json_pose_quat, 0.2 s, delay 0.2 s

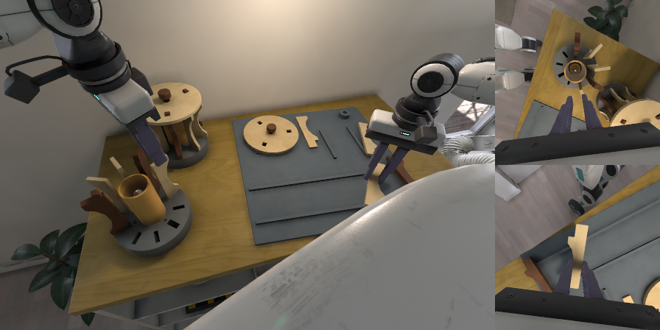R 256 -497 78, -6 4 -100, 85 52 -3, 21. L 486 -47 208, 5 -9 -99, 97 24 3, 23. Base. Head -32 50. Camera 135 -41 533, 54 -34 -77, -53 -85 0
{"right": {"position": [0.256, -0.497, 0.078], "rotation": [0.036, -0.490, -0.871, -0.004], "gripper": 0.021}, "left": {"position": [0.486, -0.047, 0.208], "rotation": [0.047, 0.615, 0.787, -0.018], "gripper": 0.023}, "base": [0.000, 0.000, 0.000], "head": [-0.562, 0.874]}

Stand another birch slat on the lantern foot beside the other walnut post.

{"right": {"position": [0.271, -0.461, 0.091], "rotation": [0.076, -0.613, -0.786, -0.003], "gripper": 0.000}, "left": {"position": [0.459, -0.055, 0.221], "rotation": [0.129, 0.703, 0.698, -0.034]}}
